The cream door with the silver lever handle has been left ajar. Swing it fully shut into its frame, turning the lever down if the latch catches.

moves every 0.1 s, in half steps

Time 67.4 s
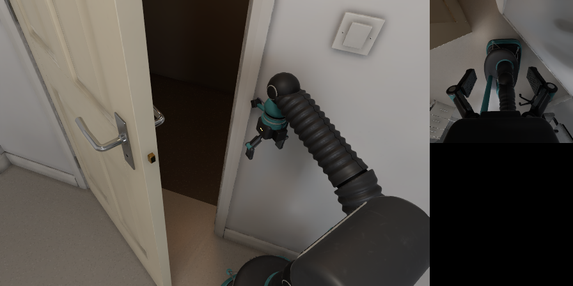C546 R549660393500600500589500545096e595636316

hold
R491498491504496500500
R476496477510492497497
R459496459516488496500
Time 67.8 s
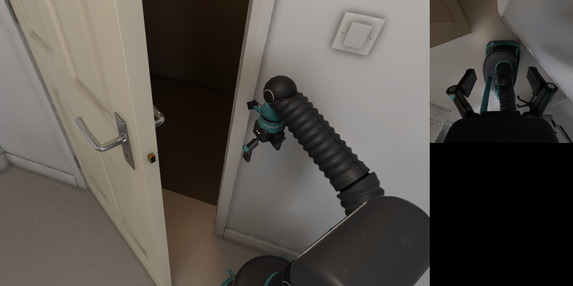C546 R547660391501600503588498547096e597636315

R443496447520484496494
R438496436525482495500
R436498433525480495500
R437498432525480495500
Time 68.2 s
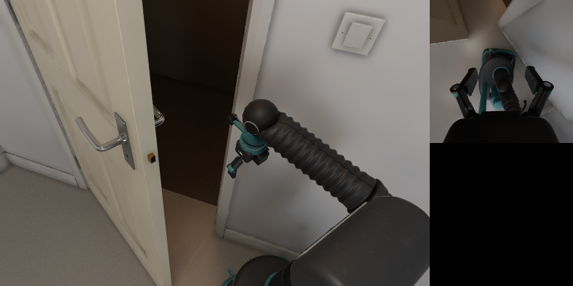C546 R532659376504597524580483558090e606638315

R436500433524480494500
R435500431524482494495
R431500428524482494500
R428502428526480493500
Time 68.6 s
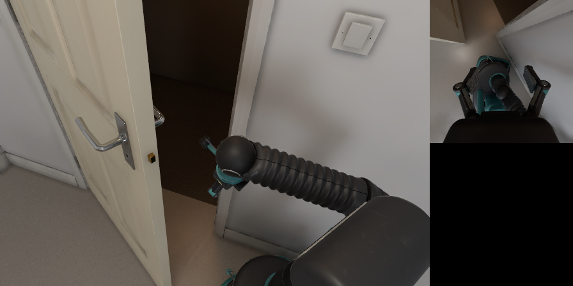C546 R518659361504591542570467564085e607637324

R426500427527478492500
R423498426527478492495
R421496427529480491500
R420494430530480488500
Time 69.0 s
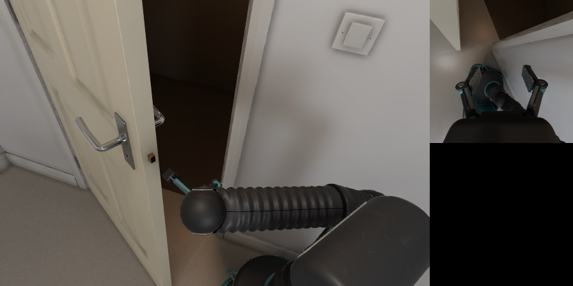C546 R501658345502579562557448564080e595635329

R419492435530480488500
R420488441530482488495
R421484448530482488500
R421480452529482486497
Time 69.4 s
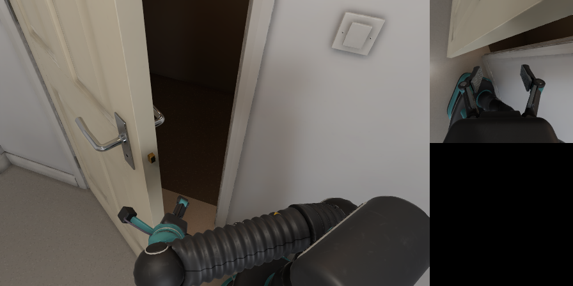C546 R486656334500565576544432558075e576636323

R422476461531484485500
R419472469533484484497
R419466478533486484500
R422460486532488483497
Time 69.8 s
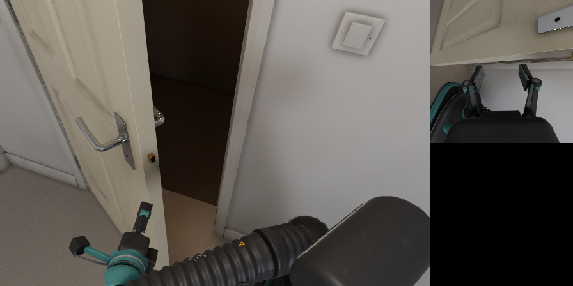C546 R467649326496544590528414543067e558641314

R425454496532488483500
R427450504533490482497
R431446515532492480500
R434446525533494477500
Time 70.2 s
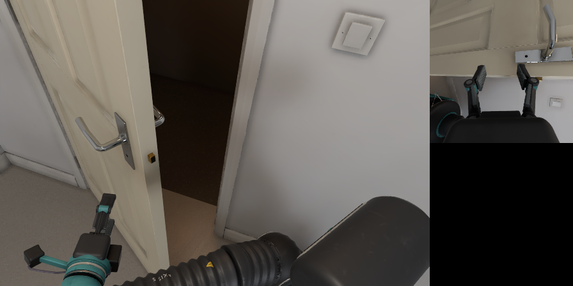C546 R452638327495523597512404524062e542648307

R440442535533498477500
R444440540533500477500
R453440547533504477500
R462444551531506478500
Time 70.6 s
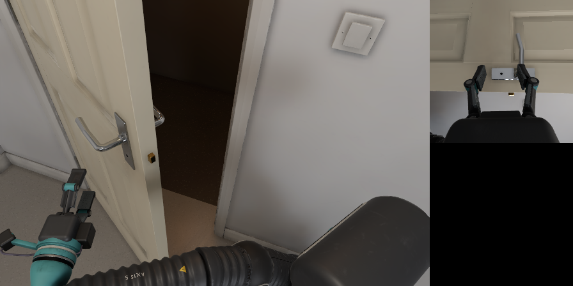C546 R440626334498501600496400501062e529656306

R471454548530508479500
R483460544526508481500
R490472535521508484500
R497480527517506489500
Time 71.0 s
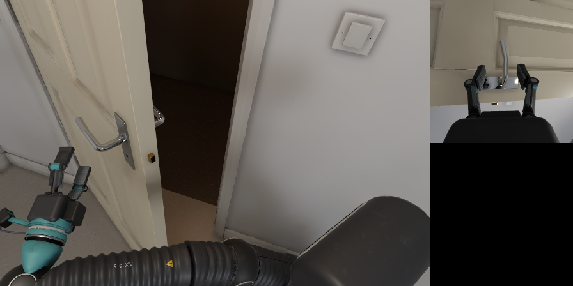C546 R437619342503484599483403485062e523660309

R497490515510504492500
hold
hold
hold
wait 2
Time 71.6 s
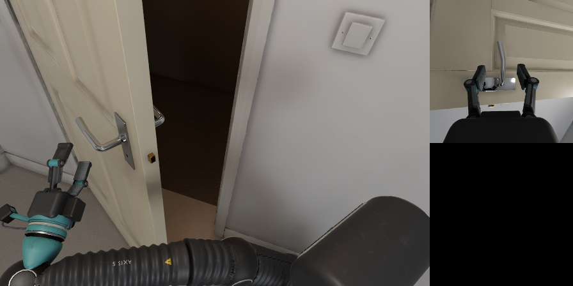C546 R437618343504482598480403483062e522660310

R503494521
R503490546
R504484569
R504484573500500500460
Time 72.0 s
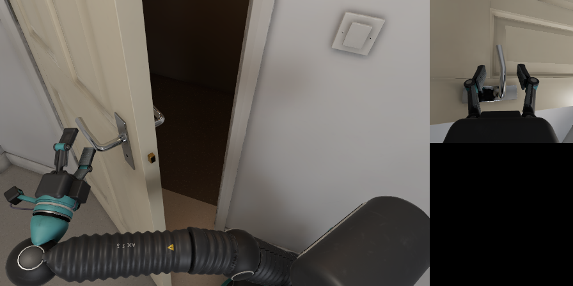C546 R437615354504482598480403483062e524659314

R505486563500500500460
R503492542500500500460
R502494520
hold
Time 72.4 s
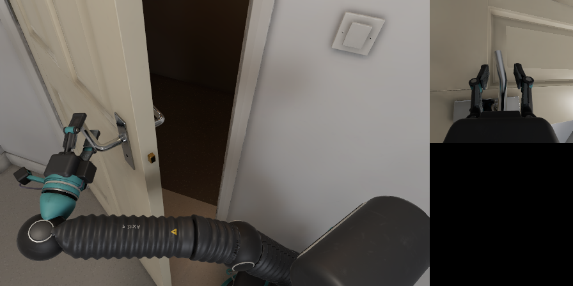C546 R437614362505482598480403483041e525657318

R500500500500498500460
R500500500500500500468
hold
hold
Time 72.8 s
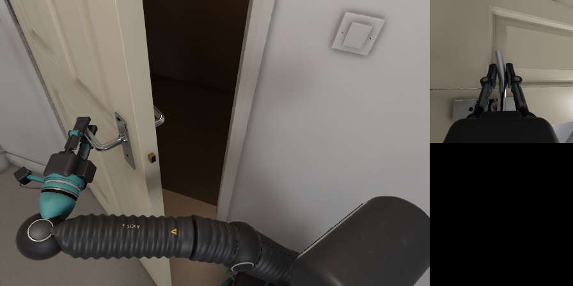C546 R438614362505483598479403484019e524657318

hold
hold
R513504511500494500500
R529508523494490494500
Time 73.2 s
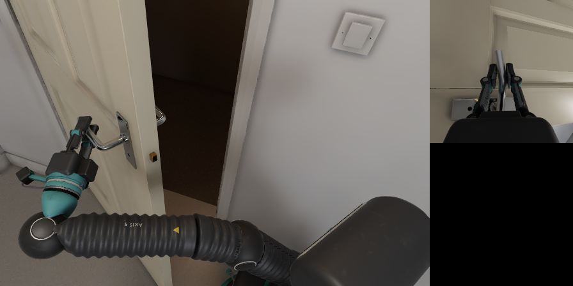C546 R439614363503485599477404486018e526656318

R550516541487488489500
R562526550482488485500
R572532561480488481500
R578534567480490477500
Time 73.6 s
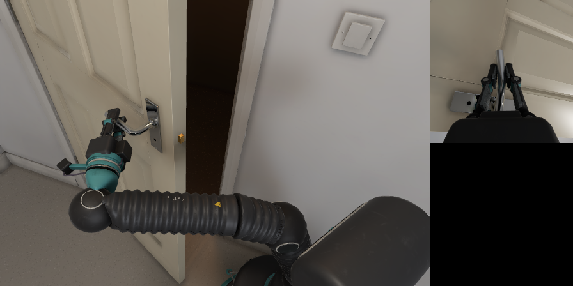C546 R453617375493499600464407496017e547644324

R579536569481492474500
R577538570485494472500
R575536571486496471500
R575536571488496470500
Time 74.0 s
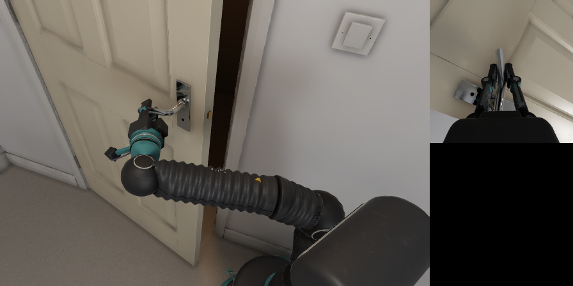C546 R469621391489514598445417506016e567637328

R576534572491494471500
R575532575494492472500
R572528577497492474500
R568524579501490481500
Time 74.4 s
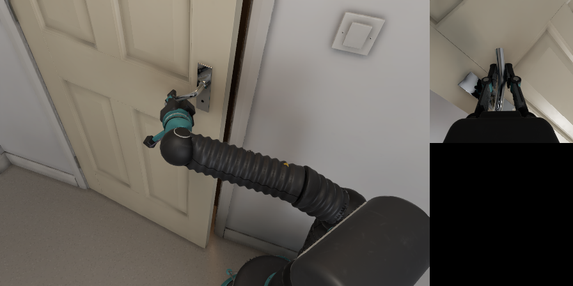C546 R483625408487522597428431506016e580636329

R558518577503490489500
R550514571504490498500
R541514558504492503500
R533514548504492503500
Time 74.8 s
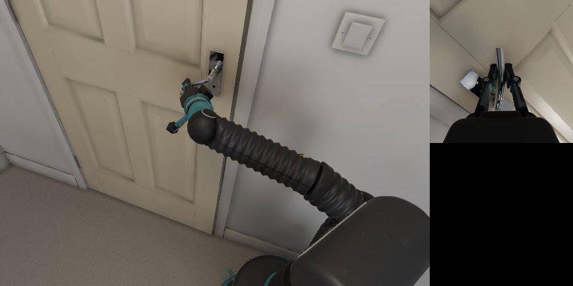C546 R491626424480521596425434499016e587635328

R527514537504494503500
R523512529502496504500
R512510514504498511500
R507504512505500522500
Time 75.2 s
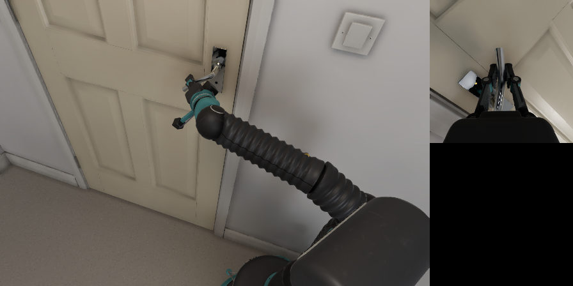C546 R492625427476518595428431495016e589635327

R505498513508500532500
R503496514509500536500
R504494516510502538500
R502494517510502538500
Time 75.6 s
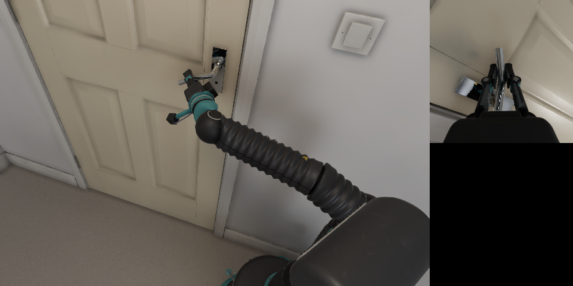C546 R490621428473505596445417489016e590635327

R504492516510500538500
R504492516510500538500
R504492516510500538500
R504492516510500538500
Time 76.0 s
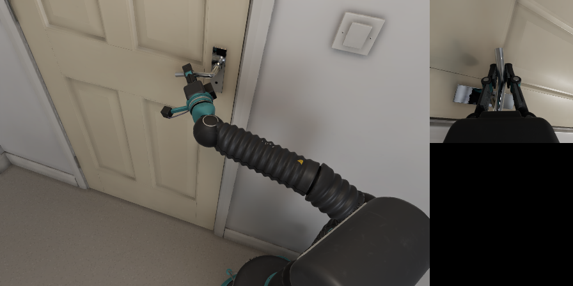C546 R489617428473492596466408482016e589635327

R504490516510500538500
R503492514510500538500
R506494515508500535500
R506498515505500527500
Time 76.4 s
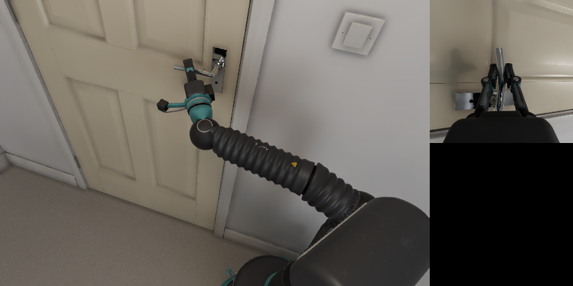C546 R489614429477480595486404477017e587635328

R506502515503500519500
hold
hold
R502502508
R500502500
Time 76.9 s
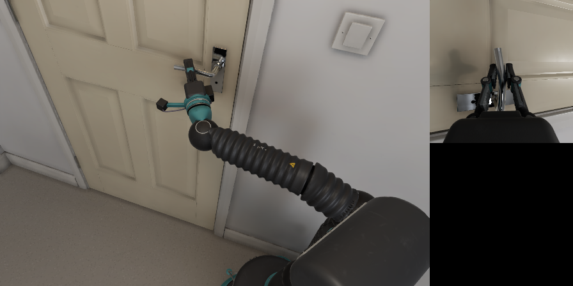C546 R489614429478479595489403476017e587635328

R499502494
R497502490
R497502490
R498502492
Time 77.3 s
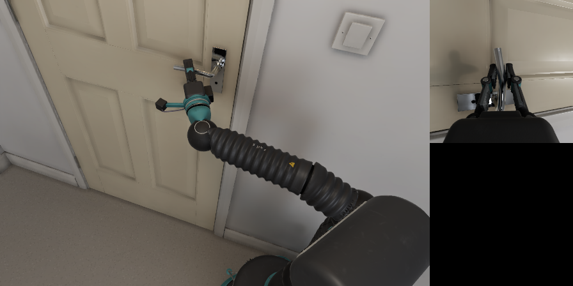C546 R489614428478480595489403477017e587635328

hold
R497502490
R497502490503496505528
hold
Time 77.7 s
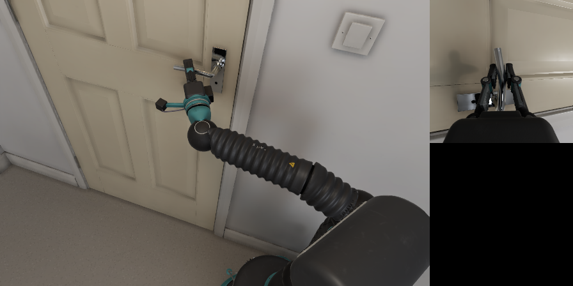C546 R489614428478479595489403477017e587635328

hold
hold
hold
hold
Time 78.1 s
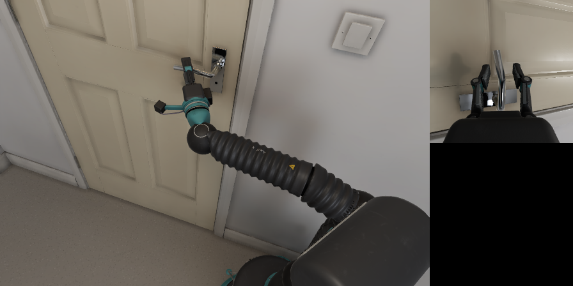C546 R488614426477478595492403476045e587635328

R505500502501500502520
R508504486
R510510460500502500532
R512514430
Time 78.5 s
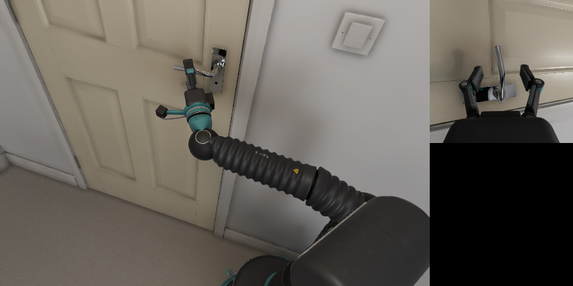C546 R490615421478478595492403475081e590635327

R511518412500500500523
R508516402
R502514403
R499512416
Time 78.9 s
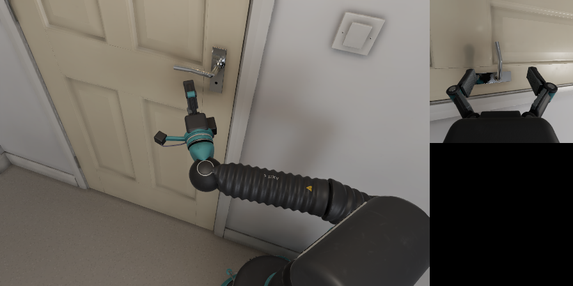C546 R491619400478477595492403475096e598636325

R499508436
R497504465
hold
hold
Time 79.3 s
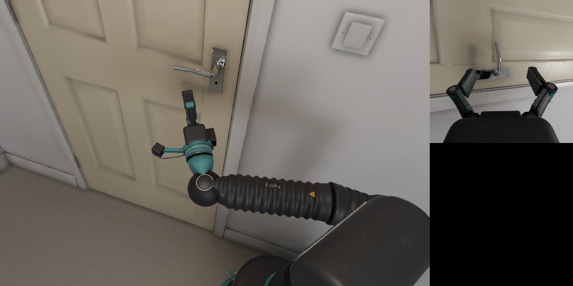C546 R491619394478478595492403475096e600636326

hold
hold
hold
hold
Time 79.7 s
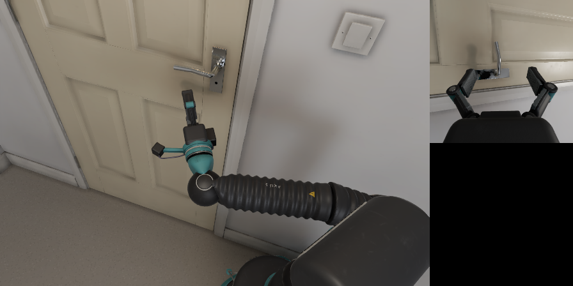C546 R491619394478478595492403475096e600636326

hold
hold
hold
hold
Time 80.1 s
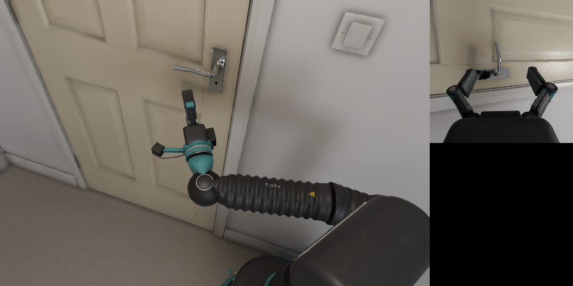C546 R491619394478478595492403475096e600636326

done
